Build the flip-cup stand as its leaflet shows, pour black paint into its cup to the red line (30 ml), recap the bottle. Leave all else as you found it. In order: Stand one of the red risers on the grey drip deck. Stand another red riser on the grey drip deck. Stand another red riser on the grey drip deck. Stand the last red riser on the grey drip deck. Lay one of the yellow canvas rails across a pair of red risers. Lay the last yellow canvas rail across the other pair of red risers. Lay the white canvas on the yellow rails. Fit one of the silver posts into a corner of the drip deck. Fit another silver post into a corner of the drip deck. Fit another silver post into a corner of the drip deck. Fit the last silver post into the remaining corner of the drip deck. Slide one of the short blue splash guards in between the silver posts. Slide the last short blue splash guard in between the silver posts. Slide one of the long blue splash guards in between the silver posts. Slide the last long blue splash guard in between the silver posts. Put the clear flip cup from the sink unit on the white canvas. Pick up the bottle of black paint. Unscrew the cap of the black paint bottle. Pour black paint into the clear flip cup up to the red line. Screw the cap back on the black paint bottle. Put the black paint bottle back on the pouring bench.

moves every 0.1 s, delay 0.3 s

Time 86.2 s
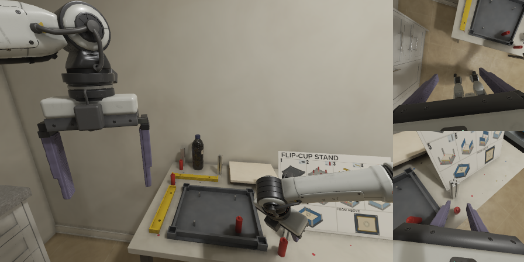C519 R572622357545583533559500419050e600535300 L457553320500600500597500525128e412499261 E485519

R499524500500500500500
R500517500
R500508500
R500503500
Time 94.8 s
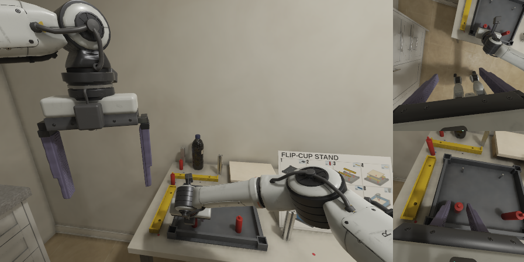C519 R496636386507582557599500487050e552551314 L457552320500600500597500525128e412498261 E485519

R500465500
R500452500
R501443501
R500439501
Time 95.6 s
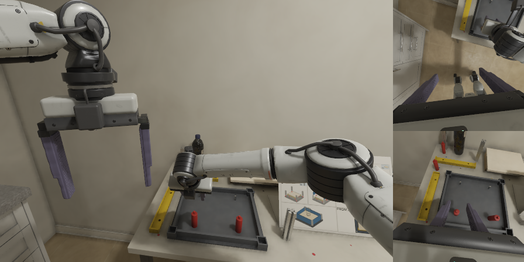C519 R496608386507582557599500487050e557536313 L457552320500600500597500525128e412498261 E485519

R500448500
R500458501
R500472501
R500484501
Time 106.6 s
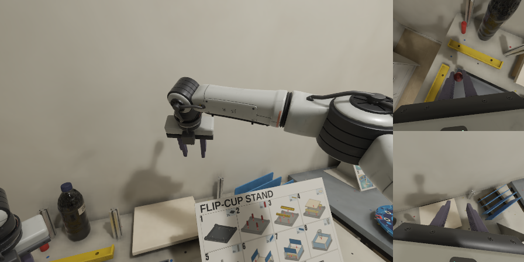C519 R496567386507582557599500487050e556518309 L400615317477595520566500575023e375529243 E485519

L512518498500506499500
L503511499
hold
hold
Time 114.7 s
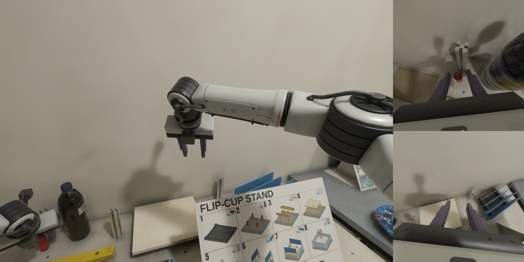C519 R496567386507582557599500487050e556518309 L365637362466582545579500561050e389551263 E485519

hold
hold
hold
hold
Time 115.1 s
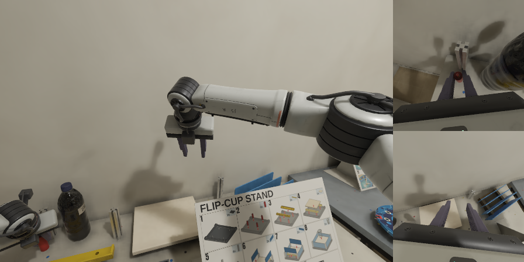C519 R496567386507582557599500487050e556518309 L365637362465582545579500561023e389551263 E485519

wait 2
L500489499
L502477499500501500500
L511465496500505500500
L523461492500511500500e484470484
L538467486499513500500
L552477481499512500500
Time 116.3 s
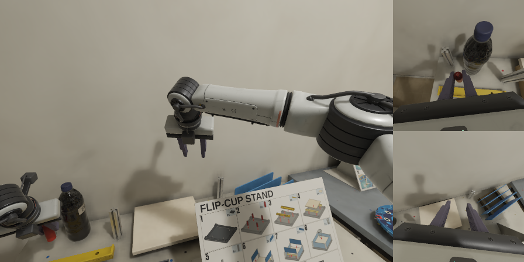C519 R496567386507582557599500487050e556518309 L384618355474582551590500544023e381537255 E485519

L562494477499512500500
L563494477499512500500e508491508
L562494477499511499500e511491511
L562495477499511499500e514493514
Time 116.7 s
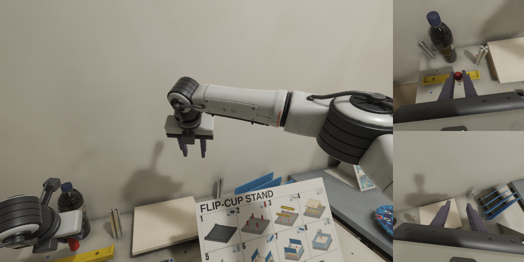C519 R496567386507582557599500487050e556518309 L411615345484582555596501528023e379533252 E485519

L562498476500512500500e516494516
L559501477500512500500
L551510481499512499500
L540519485499512499500
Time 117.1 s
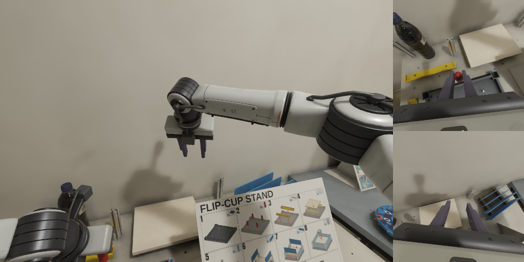C519 R496567386507582557599500487050e556518309 L438612335493582556599500511023e384529257 E485519

L524521491500510500500
L509518496500506500500
L502510499
hold
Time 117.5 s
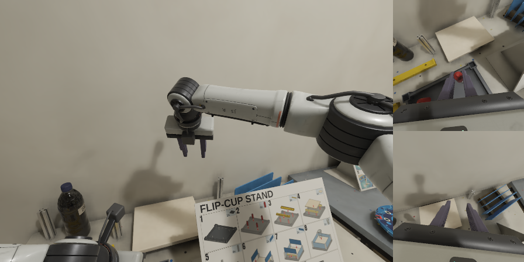C519 R496567386507582557599500487050e556518309 L458618327503583556600500493023e391531264 E485519

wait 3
L500501500
L500503500
L500505499500501500500
L500506499
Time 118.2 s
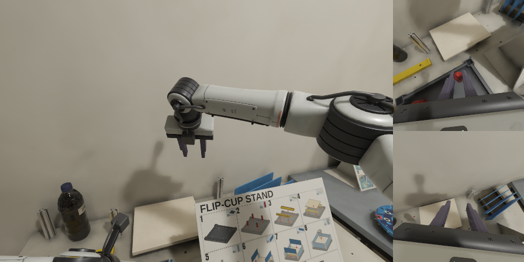C519 R496567386507582557599500487050e556518309 L459621327505583556600500490023e392534265 E485519

L500506500501500500500
L500506500
L499505500
L499505500
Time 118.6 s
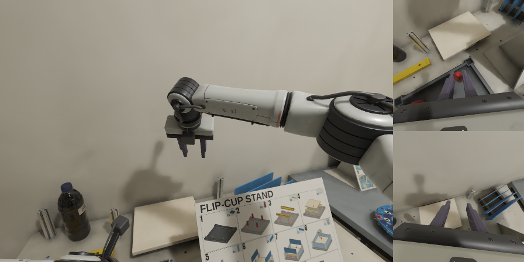C519 R496567386507582557599500487050e556518309 L459623327506583556599500489023e392535266 E485519

L500506500
L500506499
L500505499
L500505500500500499500
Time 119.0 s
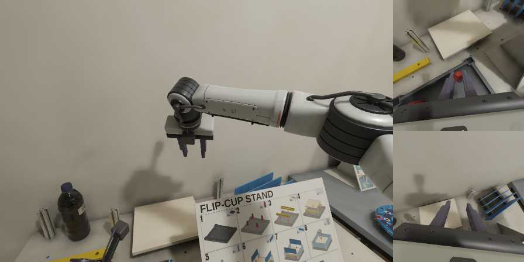C519 R496567386507582557599500487050e556518309 L459626327506582557599500490023e392537266 E485519

L500506500
L500506500
L500505500
L500505500
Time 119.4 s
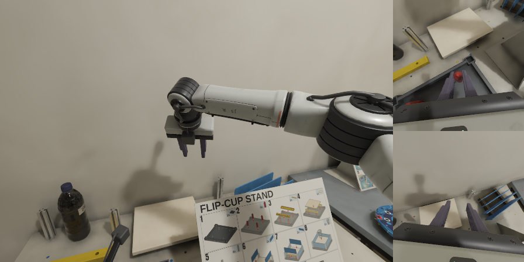C519 R496567386507582557599500487050e556518309 L459628326506582557599500490023e392539266 E485519

L500506500
L500506500
L500506500
L500505500
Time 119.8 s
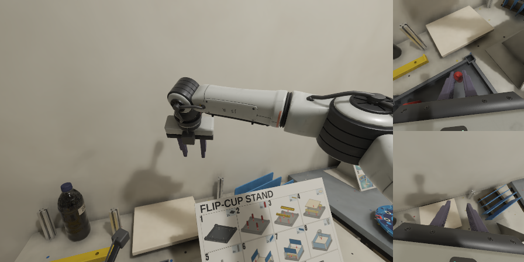C519 R496567386507582557599500487050e556518309 L459631326506582557599500490023e392541266 E485519

L500505500
L500506500
L500506500
L500505499
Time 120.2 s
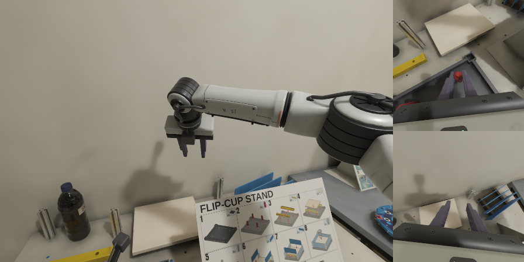C519 R496567386507582557599500487050e556518309 L459633326506582557599500490023e392542267 E485519

L500505500
L500504500
hold
hold
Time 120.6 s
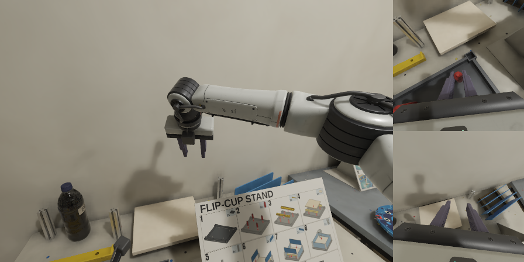C519 R496567386507582557599500487050e556518309 L459636326506582557599500490023e392544267 E485519

L500503500500500500500 E501503
E510521
E524552
E540584
E551607
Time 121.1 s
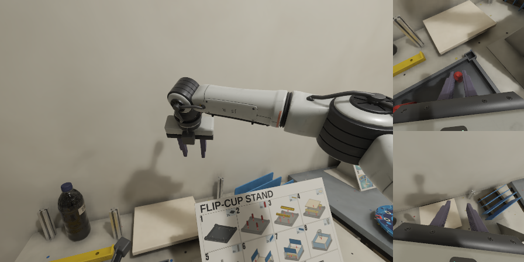C519 R496567386507582557599500487050e556518309 L459636327506582557599500489023e393545267 E485519

E553611
E545595
E530563
hold
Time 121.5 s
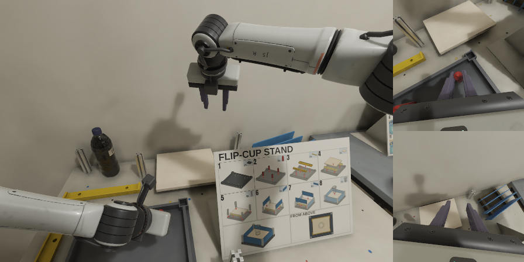C536 R519560386515582555596500473050e567511302 L474629333514582556597500475023e400538284 E494536

hold
hold
hold
hold
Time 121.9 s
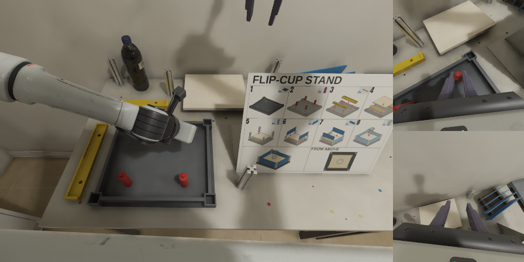C555 R544553385524582552591500458050e578505295 L491623340523582553592500460023e410531303 E503555

hold
L500500500
hold
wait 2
L500500500500500500527
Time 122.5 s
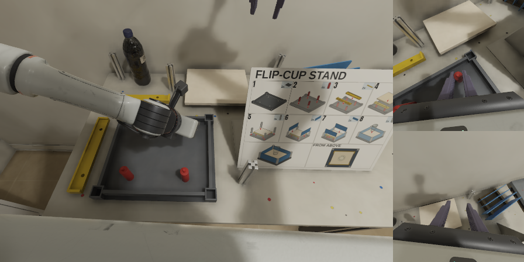C556 R545553385524582552590500457050e578504294 L491622340523582552592500460023e410531304 E503556

hold
hold
hold
hold
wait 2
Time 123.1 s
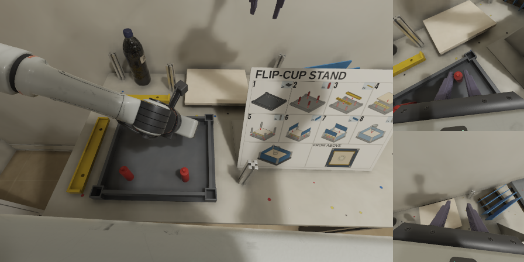C556 R545553385524582552590500457050e578504294 L491622340523582552592500460044e410531304 E503556

L500494501
L500485501500500500512
L498472499498499501500
L495460497495497502500
L479461494491494504500
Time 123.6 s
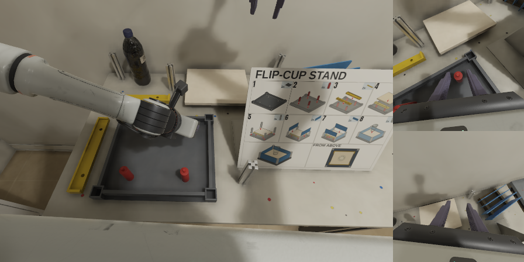C556 R545553385524582552590500457050e578504294 L491621340523582552592500460050e410530303 E503556

L457474488486492506500
L443490485484491505500
L438504483485491504500
L437512483486492504500e463501474
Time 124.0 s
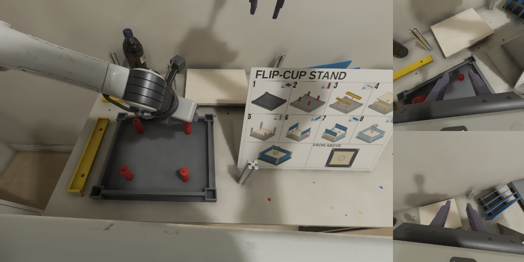C556 R545553385524582552590500457050e578504294 L487607339518586547593500464062e406518301 E503556

L437514483486493504500e464504472
L437515483486492503500e465507470
L437515483486492503500
L438514482486492503500e472516471
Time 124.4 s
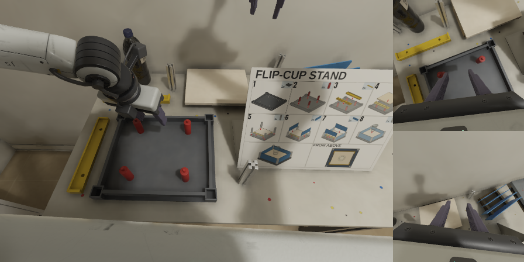C556 R545553385524582552591500458050e578504294 L461606332507595529597500476062e390515290 E503556

L439513482486492503500e475518471
L444512484487493502500
L453510486489494501500
L465507490492496501500
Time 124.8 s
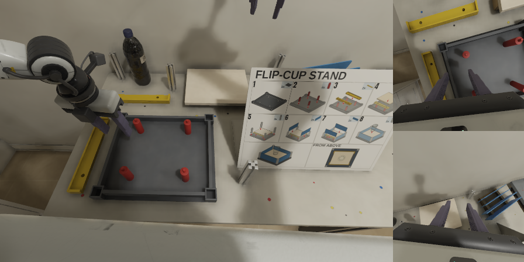C556 R545553385524582552591500457050e578504294 L434612324502600509599499488062e376520276 E503556

L477505494494497501500
L488503497
hold
L499500500500500501500
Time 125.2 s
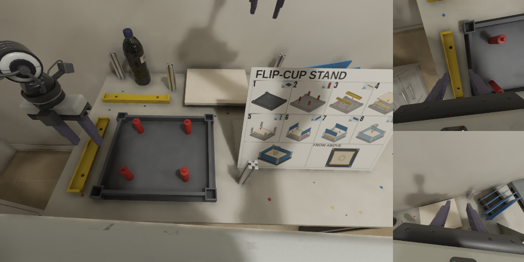C556 R545553385524582552591500457050e578504294 L414616318501600493600499497062e369525267 E503556

hold
hold
L501501500
L500509501
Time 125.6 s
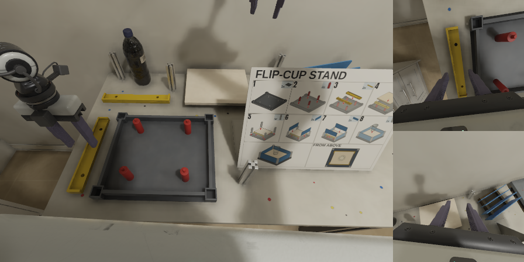C556 R545553385524582552590500457050e578504294 L410617317500599490600499498062e369525267 E503556

L500517501e502508505
L500523501e502509505
L500525500e502509505
L500521500
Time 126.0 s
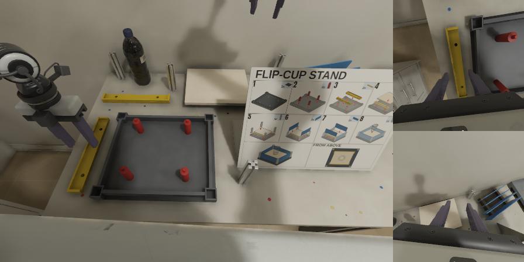C556 R545553385524582552590500457050e578504294 L410618318500599490600500498062e369525267 E503556

L500514500
L499507501
hold
hold
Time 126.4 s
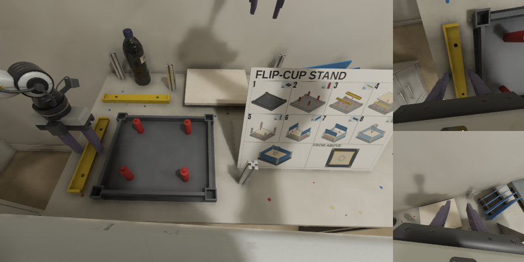C556 R545553385524582552591500457050e578504294 L411629318500599490600500498062e370530270 E503556

L500499499500501501460
L500500500500501501460
L500500500500500500460
hold
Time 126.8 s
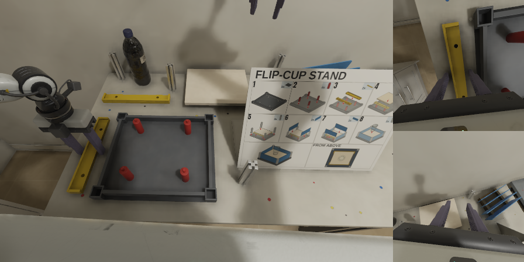C556 R545553385524582552590500457050e578504294 L410630318500599490600500498062e370530270 E503556

L500500500500500500460
L500500500500500500462
hold
hold
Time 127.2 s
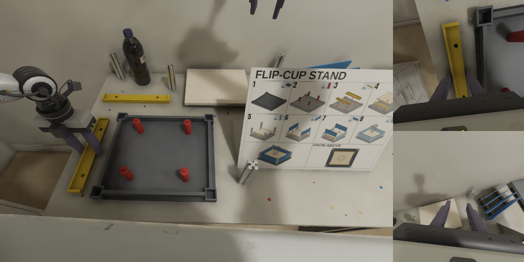C556 R545553385524582552590500457050e578504294 L410630318499599490600500498038e370530270 E503556

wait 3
L501489500
L501475499500498500500
L505460498500487500500
L512450496500474500500
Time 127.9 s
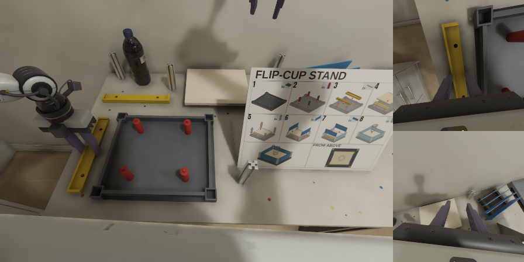C556 R545553385524582552590500457050e578504294 L410630318499599490600500498037e371530270 E503556

L526451490500466500500
L540458484499463500500e501487500
L551470479499464500500e506486509
L558481477500466499500e511486516
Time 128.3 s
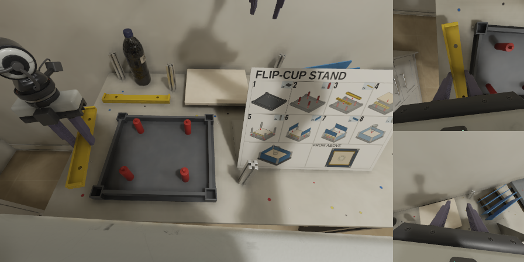C556 R545553385524582552590500457050e578504294 L414612316502600491597500525037e368527266 E503556

L561487475500468499500e516486523
L562490475499468499500e521485529
L562496475499468499500e529485535
L559501476500469499500e534486536
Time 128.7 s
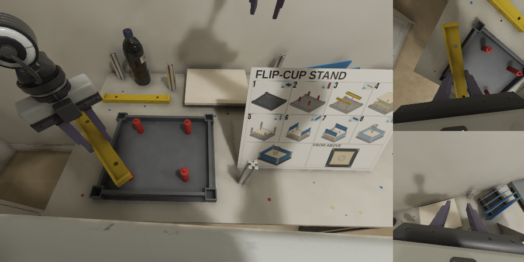C556 R545553385524582552590500457050e578504294 L437600307506600494571500571037e370521269 E503556

L547511481500470498500e531492530
L532519488500472498500
L517519494500478498500
L507514498500486499500
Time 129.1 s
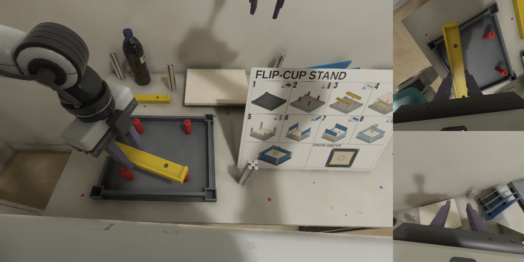C556 R545553385524582552590500457050e578504294 L462599296508600498530500595037e383514283 E503556

L502507500
hold
L500500500
hold
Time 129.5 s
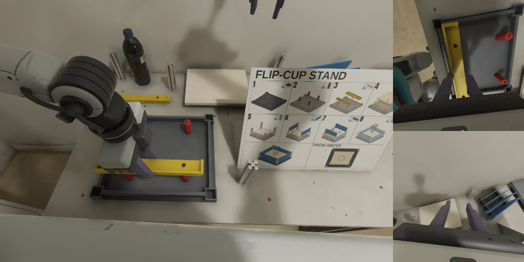C556 R545553385524582552590500457050e578504294 L469606294510600500502500600037e391515291 E503556

hold
L500501500
L500503500
L500505500
L500505500
L500505500
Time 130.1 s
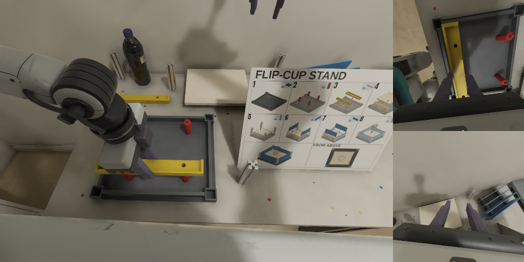C556 R545553385524582552590500457050e578504294 L469607294510600500503500600037e391515291 E503556

L500505500
L499506500
L499506500
L500505500
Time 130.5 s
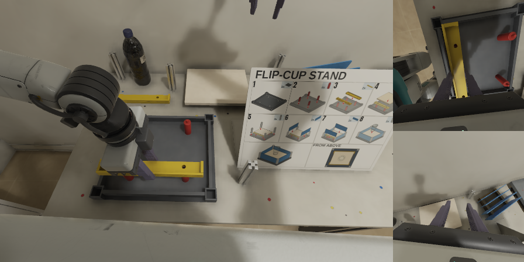C556 R545553385524582552590500457050e578504294 L469609294510599500503500600037e391517291 E503556

L500505500
L500505500
L500505500
L500505500
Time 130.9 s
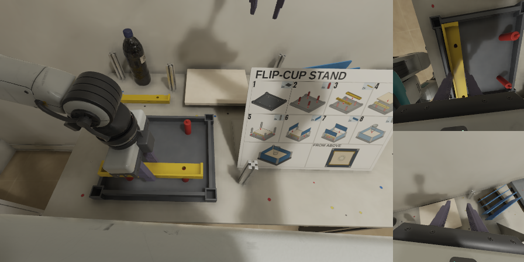C556 R545553385524582552590500457050e578504294 L469612294510600500503500600037e391518292 E503556

L500505499
L500503500
L500500500
hold
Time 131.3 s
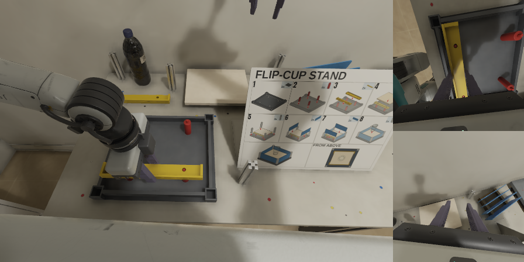C556 R545553385524582552590500457050e578504294 L469614294510599500503500600037e392520292 E503556

hold
hold
hold
hold
L500500500500500500525
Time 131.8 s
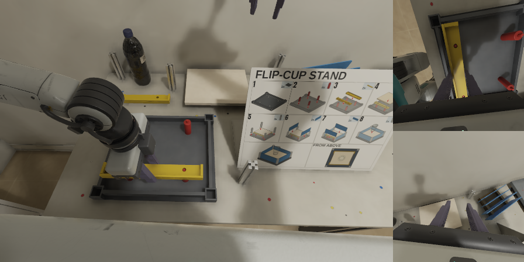C556 R545553385524582552590500457050e578504294 L469614294510599500503500600037e391520292 E503556

hold
hold
hold
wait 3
L500494500
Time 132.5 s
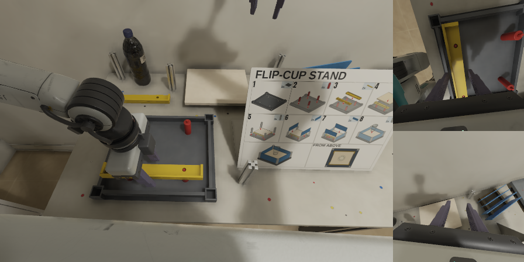C556 R545553385524582552590500457050e578504294 L469614294510599500503500600062e391520292 E503556

L500485500
L500475500
L500468500
L500470500
L500479500
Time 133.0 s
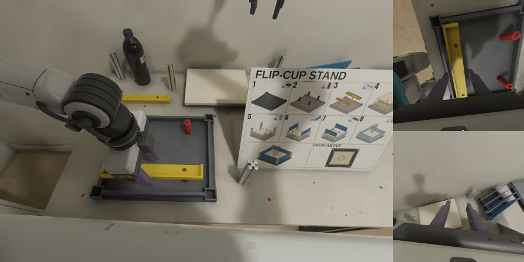C556 R545553385524582552590500457050e578504294 L469611294510599500502500600062e391518292 E503556

L500489500
hold
hold
hold
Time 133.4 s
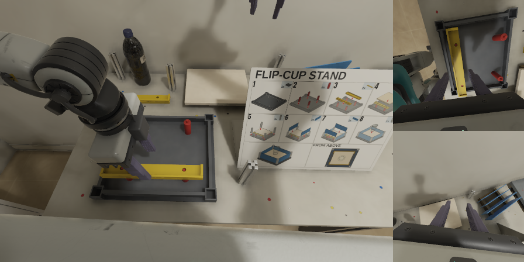C556 R545553385524582552590500457050e578504294 L469599294510599500503499600062e389513289 E503556

B502500500
B511500500
B525500500
B537500500
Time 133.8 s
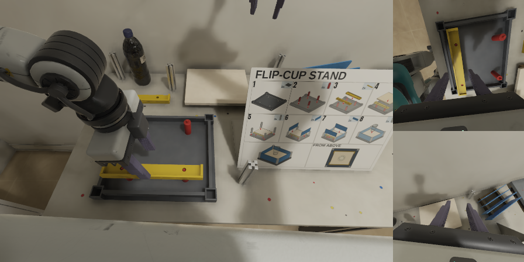C556 R545553385524582552590500457050e578504294 L469598294510599500503500600062e389513289 E503556

B539500500
B529500500
B513500500
hold
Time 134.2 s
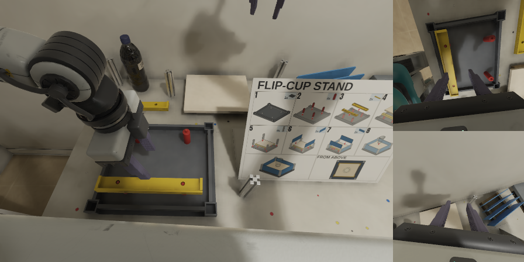C556 R545553385524582552591500457050e578504292 L469598294510599500503500600062e389513286 E503556

hold
hold
hold
hold
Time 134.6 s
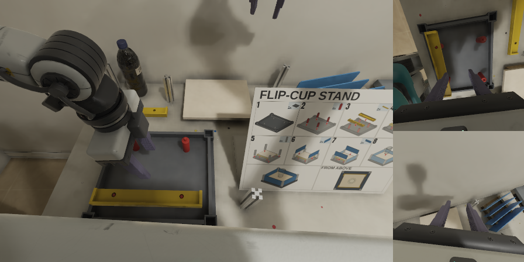C556 R545553385524582552590500457050e578504295 L469598294510599500503500600062e389513289 E503556

hold
L498501505500494500500
L495503510500487500500
L492505516500479500500
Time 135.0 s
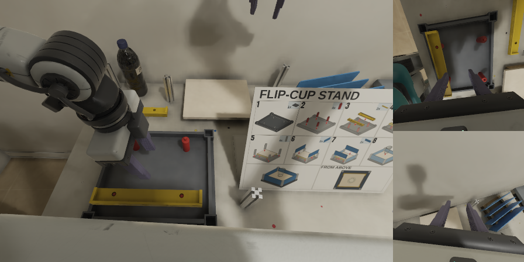C556 R545553385524582552591500457050e578504294 L469598294510599500503500600062e389513289 E503556

L490506521500472500500
L488507526500467500500
L487507528500464500500e498501498
L486507528500463500500e500500499
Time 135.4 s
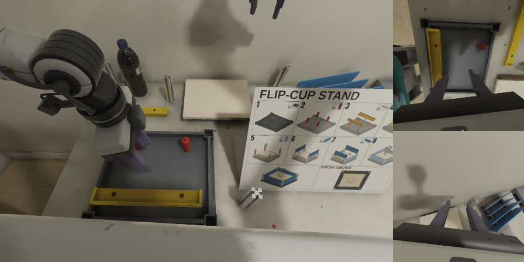C556 R545553385524582552590500457050e578504294 L466599300510599502478500598062e388514288 E503556

L487507528501463500500e499503500
L486508528500463500500e502503502
L486508528500463500500
L486507528501463500500
